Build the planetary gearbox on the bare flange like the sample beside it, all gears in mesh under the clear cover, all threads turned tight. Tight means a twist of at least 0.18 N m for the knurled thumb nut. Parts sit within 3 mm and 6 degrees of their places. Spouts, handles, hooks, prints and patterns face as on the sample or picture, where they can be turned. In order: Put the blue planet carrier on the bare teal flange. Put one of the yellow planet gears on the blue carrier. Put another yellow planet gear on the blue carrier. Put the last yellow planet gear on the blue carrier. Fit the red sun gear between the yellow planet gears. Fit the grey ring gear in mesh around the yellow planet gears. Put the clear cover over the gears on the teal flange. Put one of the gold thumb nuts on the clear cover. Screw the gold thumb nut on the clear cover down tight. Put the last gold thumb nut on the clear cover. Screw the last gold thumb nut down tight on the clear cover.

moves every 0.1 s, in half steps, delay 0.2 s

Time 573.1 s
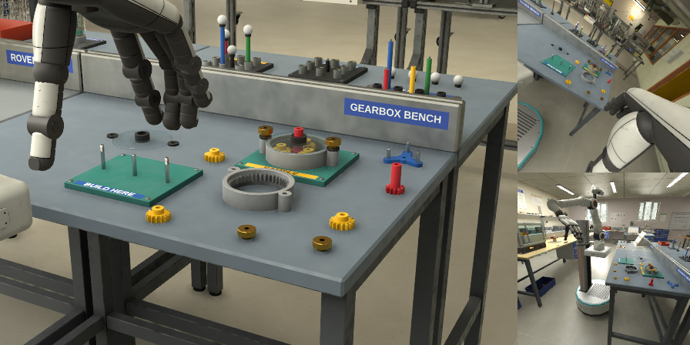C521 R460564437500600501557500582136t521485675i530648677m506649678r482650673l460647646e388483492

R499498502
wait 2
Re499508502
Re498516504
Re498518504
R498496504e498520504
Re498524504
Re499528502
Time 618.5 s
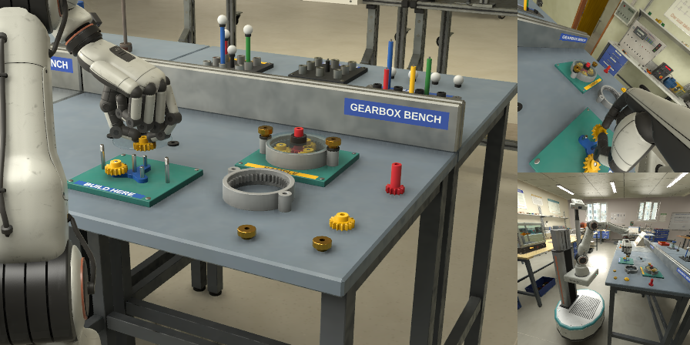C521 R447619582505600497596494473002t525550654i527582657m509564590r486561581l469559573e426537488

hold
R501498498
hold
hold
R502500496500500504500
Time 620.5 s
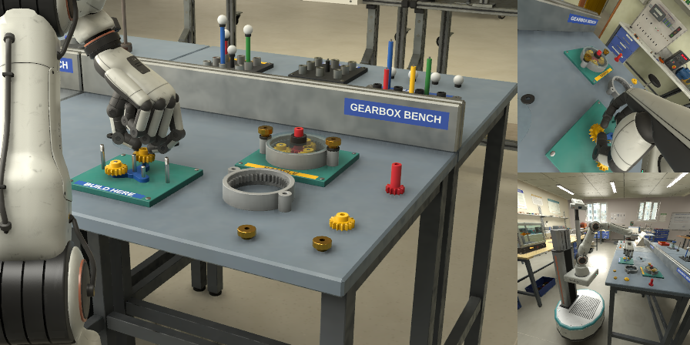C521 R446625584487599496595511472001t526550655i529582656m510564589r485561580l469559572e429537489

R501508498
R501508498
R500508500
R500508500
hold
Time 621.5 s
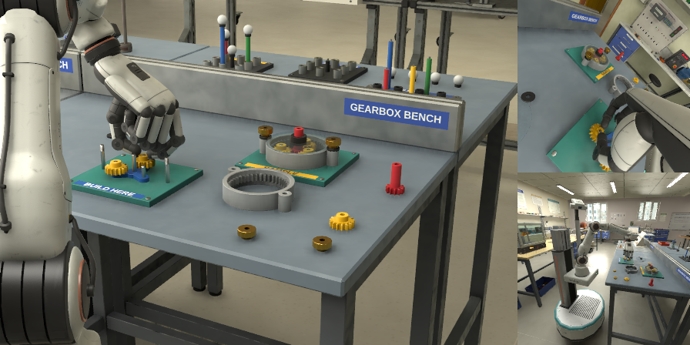C521 R446627584487599496595511472002t526549655i529581656m510564589r485561580l469559572e429538489

hold
R501500498t504515493i500487493
Rt501505498i499496498
Rt500499500i500501500
hold
R501498498t500498500i501503501
Rt500497500i500503500
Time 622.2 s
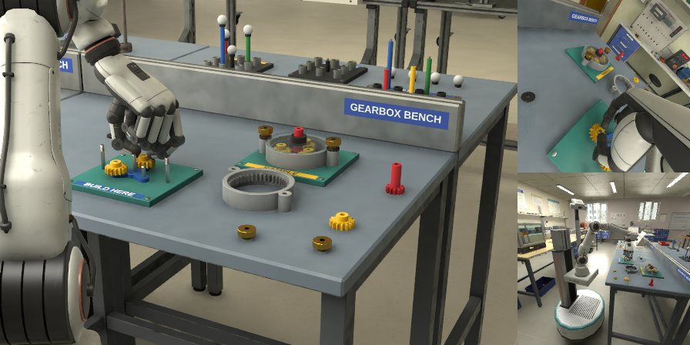C521 R446627584487599496595511472002t526549655i529581656m510564589r485561580l469559572e429538489

Rt500494500i500506500m500499503r500499502l500499502
Rt499496500i497506500m500499508r500500505
Rm500497510r500498505l501497507
Ri497502500m499499510r500497509l501499504
R501494498i498501500m499500508r500498507l502497505
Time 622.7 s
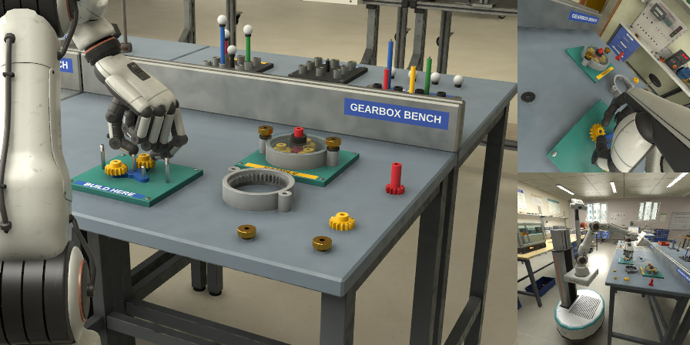C521 R446627584487599496595511472011t525543655i527589656m510562596r485560584l468557575e429538489

R501476498r500499507l502498504
R505460494m500501503r500500503l501498504
R526454481501492498500r500500503
R551458466502486496500l500501502
R572472454502482496500t500501499
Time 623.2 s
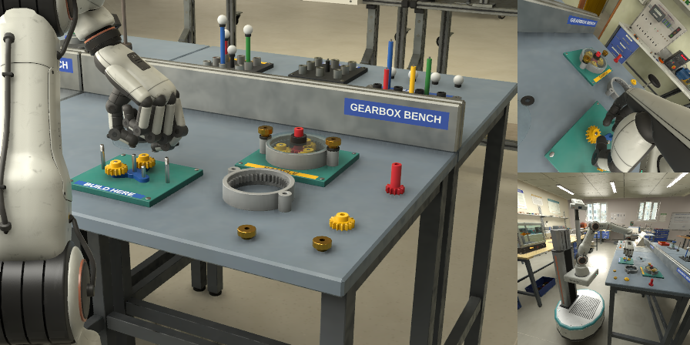C521 R447622584488599496596511472012t525543655i525590656m509562604r486557593l470554582e429537488

R584486446503480495500l501501502
R588494442503480495500
R589496440503480495500
R590498442503480493500
R589498444503480493500
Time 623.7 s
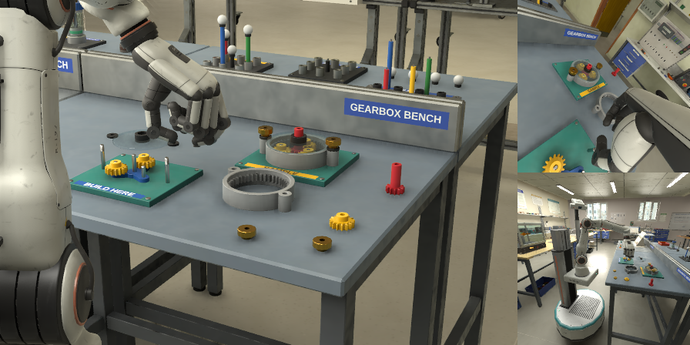C521 R468616570491600496599509491011t525544654i525590656m509562605r486557594l470555585e433531470

R590498442503480493500
R590498442502480492500
R588498442502480492500
R588500442503480493500
R590498442503480493500
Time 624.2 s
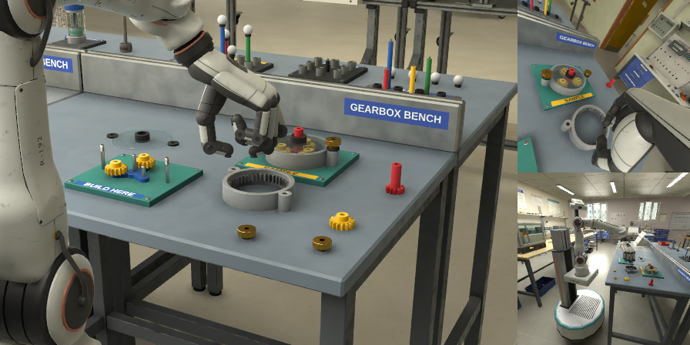C521 R496616554496600498599504513011t525544654i525590656m509562605r486557594l470555585e431530449

R590498442502480492500
R589500444502480490500
R588502443504480491500
R578502450503482493500
R566506458503486495500
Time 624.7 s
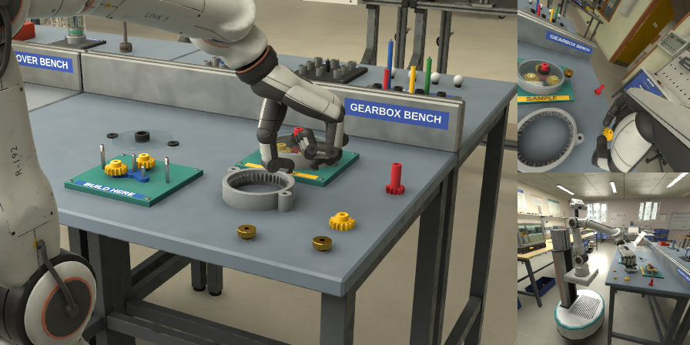C521 R518617540500600500595500531011t525544654i525590656m509562605r486557594l470555585e426530444

R549512470501490494500
R531514481500494496500
R515508491
R504502495501500498500
hold
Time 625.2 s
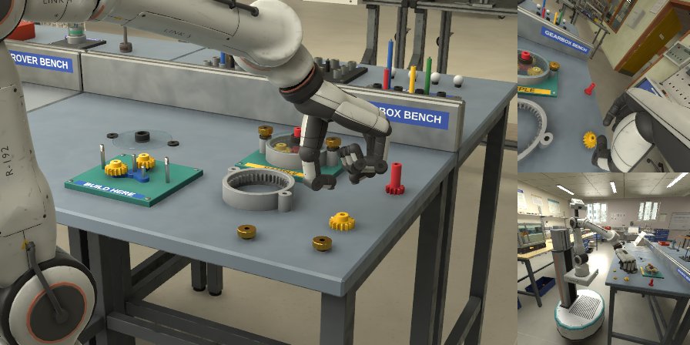C521 R531619531503600502591497542011t525544654i525590656m509562605r486557594l470555585e425530446

R500500500
R499504502
R499518502
R499536502
R501550503501498498500
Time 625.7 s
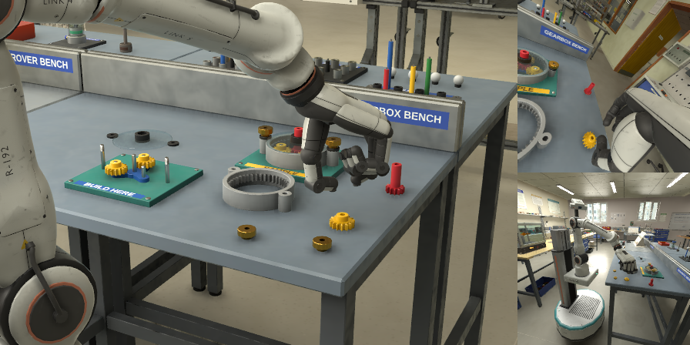C521 R532620532504600502591496542011t525544654i525590656m509562605r486557594l470555585e425530446

R501550503
R500540500
R498528499
hold
R500502500
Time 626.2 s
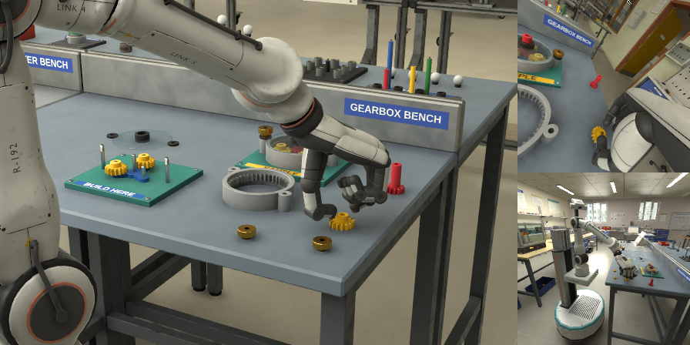C521 R532632532504600502590495542011t525544654i525590656m509562605r486557594l470555585e428530449

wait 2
Rt500503500i500497500
Rt500504500i500495500
hold
Rt500503500i501495500
Ri501495500
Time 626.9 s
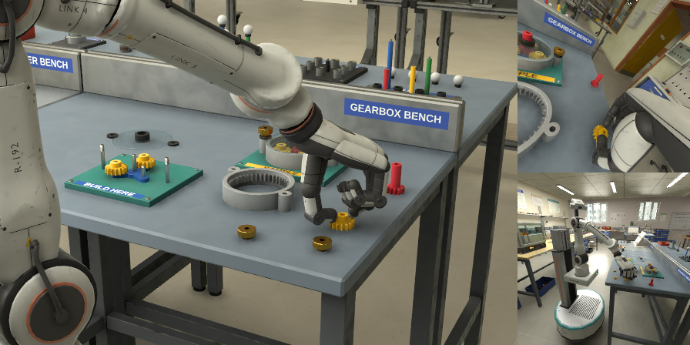C521 R532633532505600502590495542008t525546654i525588657m509562605r486557594l470555585e429530449

R499500497t500498500i500499500
R499502497t500504497i500494496m500500498r500500498l500500498
R500504500t501512494i502489493m500500495r500500496l501500496
R500506500t502517493i503485492r500500496
Rm500500495r500500496l501501496
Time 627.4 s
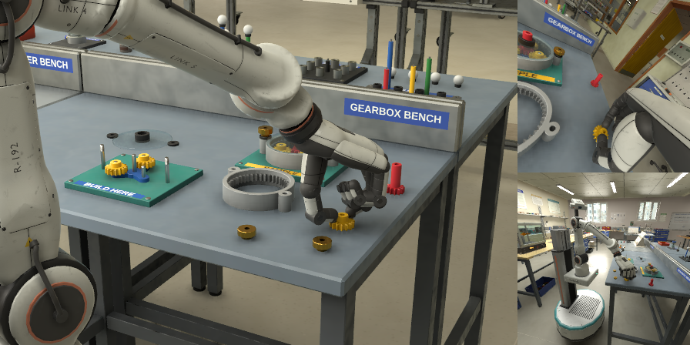C521 R532633532505600502590495542005t525547654i525584656m509562605r486557594l470555584e429530449

R499506497t502517493i503485493m500500496r500500496l501501496
Rm500500496r500500496
R501504498m500500496r500501496l500501497
Ri502484492m500500496r500501496l500501497
Rm500500496r500501496l500501497
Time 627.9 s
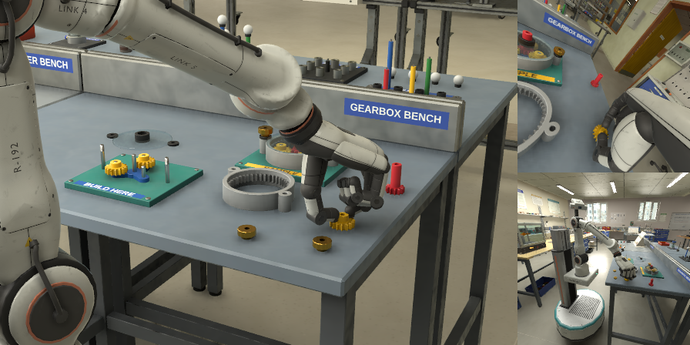C521 R532634532505600502590494542002t525549654i527583656m509562597r486557587l470556578e429530449

R498504499m500500496r500501496l500501497
hold
Rm500502498r499502498l500501498
hold
R499502497
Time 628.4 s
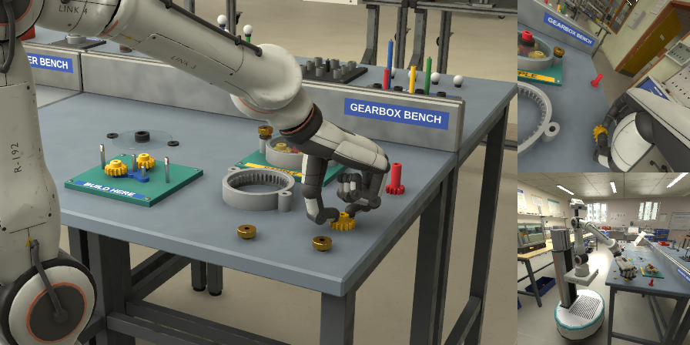C521 R532633532505600502590495542003t525549654i526583656m509563590r486559581l469558573e429530449

R499490497m500500499r500502499l500501500
R498474499
R497452501t501514493i502486493r500501499
R491438505498498499500t501509496i502490496m500500499r499501498l500500499
R472432513497496501500t500507497i501493497
R452432524499494502500t501509496i502491495r500500499l501500500
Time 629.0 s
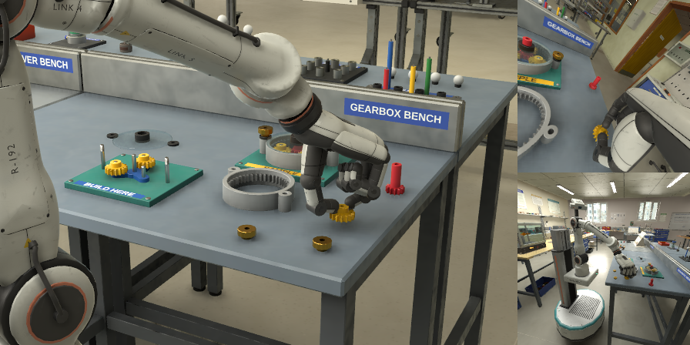C521 R531628532505600502590495542003t525549654i526583656m509564589r486561580l469560572e427530448

R430448532500492500500t501511495i502489494
R416470538499490502500t501513494i502488493m500500501
R410488542501490503500t501514493i502486492
R409496544501492503500t502516492i503484491
R410500542499492502500
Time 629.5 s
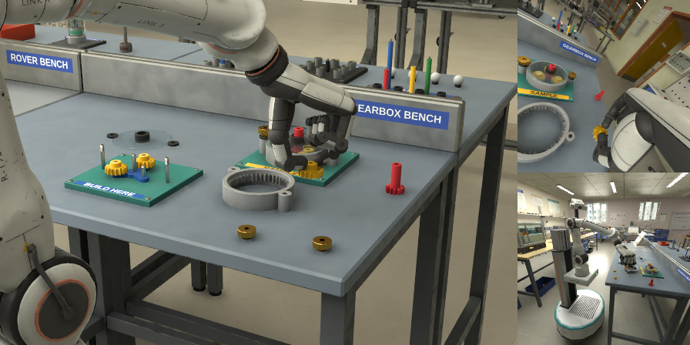C521 R517613539505600502588494548003t525549654i526583657m509564588r486561579l469560572e421531439

R410502542498492504500t501518492i503483491
R407504543500492504500
R407502545500490504500
R408502541500490504500
R407502543501492503500
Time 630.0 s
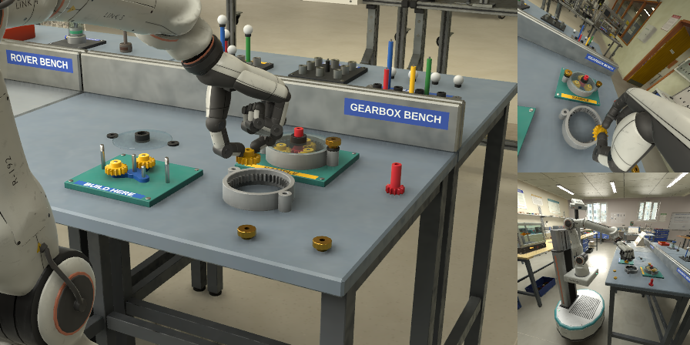C521 R492613551505600502584495554003t526550654i525583657m509564589r486561579l469560572e424532433

R407502543501492503500
R409502544500490504500
R412504543500490504500
R413510541500492504500
R426518536499492502500
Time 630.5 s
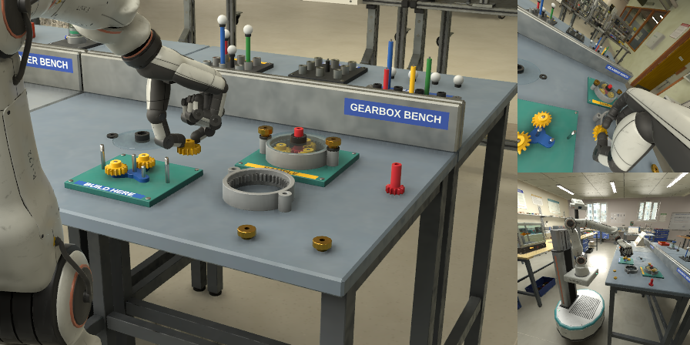C521 R467613563505600502580495560003t526550654i525583657m509564589r486561579l469560572e431531436

R441524528499494502500
R461528517501496503500
R481526507501496503500
R495516502
Rt500515493i503484491
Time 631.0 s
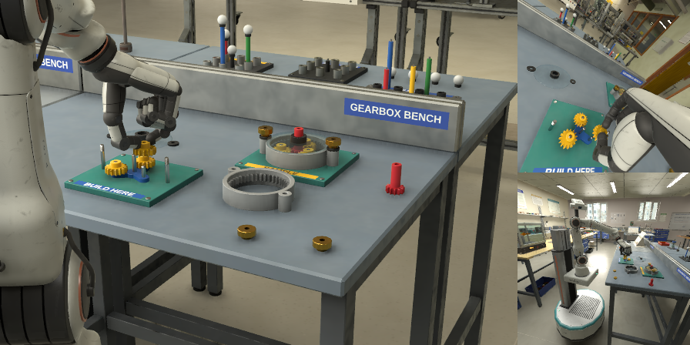C521 R449618572505600502576495565003t526550654i525583657m509564589r486561579l469560572e433530445

Rt499510495i502488494m500500499
Rt499507497i502491496
R502500496502498501500
R503504497502494501500
R503508497503492499500m500500501
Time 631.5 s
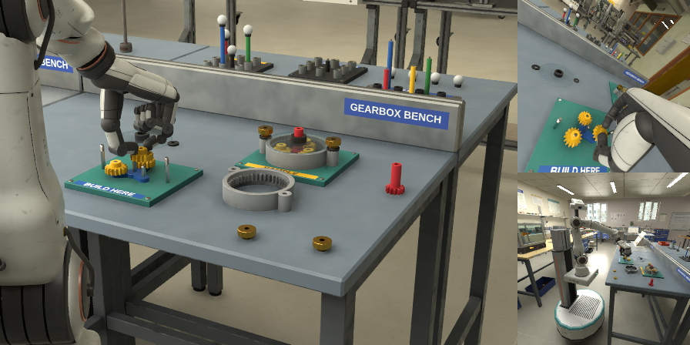C521 R448620572504600502575496566003t525549654i525583657m509564588r486561579l469560572e433530445

R503508499503490497500
R502508496503490499500t501510495i502490494
R502508496t501508496i501491495
R501508498
R501510498
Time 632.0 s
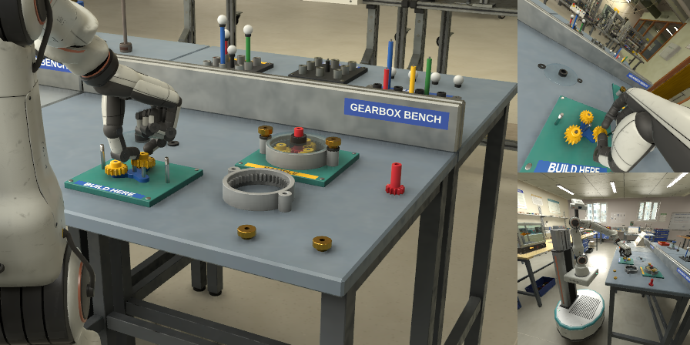C521 R448622572504600504570494571003t524549655i526583657m509564589r486561579l469560572e433530443

R501512498t501509496
R501498498t501512495i502489495
R502490501t501513494i502489494
Ri502488494
Rt501514494
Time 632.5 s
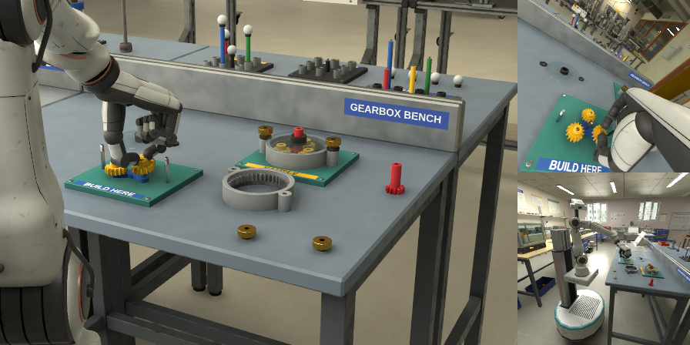C521 R448624572504600504570494571003t525549655i526582656m509564589r486561579l469560572e433530443

hold
hold
Rt501511495i502490495
Rt501509496i502492497
R501504498501500498500
